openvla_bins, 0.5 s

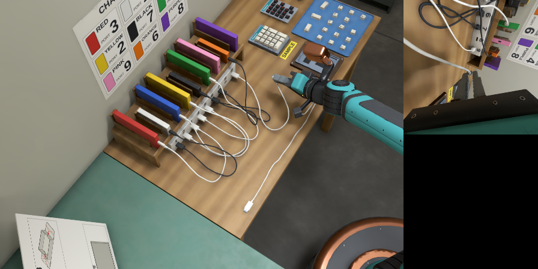R 243 -175 1345, -62 -32 71, -65 -28 -70, 11. Camera 1199, -6 -48 -87

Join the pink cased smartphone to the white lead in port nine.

95 124 122 105 65 116 0
